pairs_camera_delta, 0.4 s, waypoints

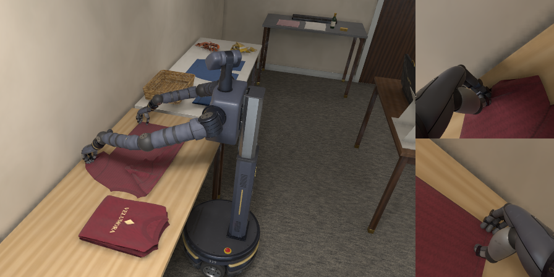R -448 -109 2335, -7 82 57, -96 -21 19, 35, tips 15 22 124, 21 71 125, 4 71 125, -13 72 121, -28 74 109. L -682 125 1979, -8 82 57, 96 22 -18, 0, tips 13 -41 124, 21 -51 126, 5 -49 125, -13 -47 121, -28 -49 109. Base. Camera 1254, 4 -83 -56

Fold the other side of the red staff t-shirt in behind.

R: position x=-1 y=+5 z=+4 rotation rx=+0.0 ry=-0.4 rz=+0.7 grip=-1 thumb thumb_x=+0 thumb_y=+1 thumb_z=+0 index index_x=+0 index_y=+0 index_z=+1 middle middle_x=-1 middle_y=+1 middle_z=+0 ring ring_x=+0 ring_y=+0 ring_z=+0 little little_x=+0 little_y=+0 little_z=+0 | L: position x=+0 y=+6 z=+2 rotation rx=-0.1 ry=+0.0 rz=-0.1 thumb thumb_x=+7 thumb_y=-36 thumb_z=-19 index index_x=-3 index_y=+22 index_z=-11 middle middle_x=+0 middle_y=+9 middle_z=-5 little little_x=+0 little_y=+0 little_z=+0 | base forward=+1 left=+0 turn_left=+0.0
